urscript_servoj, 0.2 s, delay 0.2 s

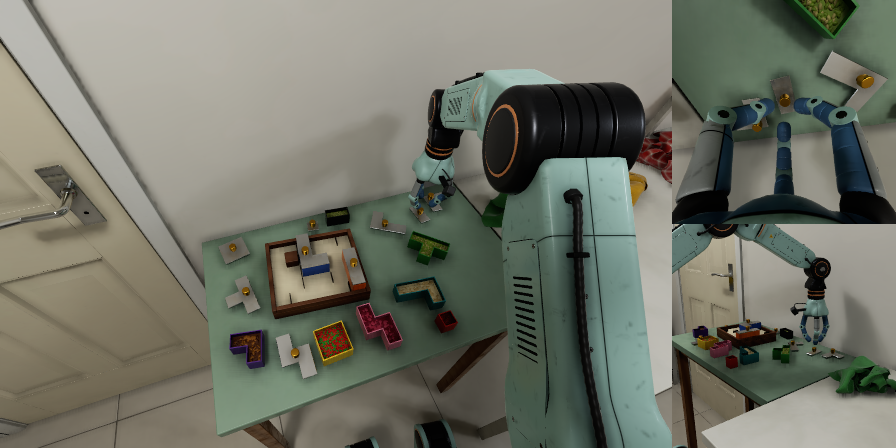R joints 15 38 73 3 59 -72, 562 -155 59, 0 0 -100, 57 82 0, 27, tips 0 -21 146, 19 11 147, -19 11 147. Torso joints 192. Base. Camera 53 193 638, 63 -15 -76, -22 -97 0
servoj([0.2616, 0.6660, 1.2718, 0.0516, 1.0278, -1.2535])
rq_move(207)
set_thumb([0.000, -0.021, 0.146])
set_index([0.019, 0.011, 0.147])
set_middle([-0.019, 0.011, 0.147])
set_torso([0.192])
set_base([0.000, 0.000, 0.0000])

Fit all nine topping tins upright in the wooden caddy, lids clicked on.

servoj([0.2582, 0.6965, 1.2860, 0.0521, 0.9827, -1.2528])
rq_move(206)
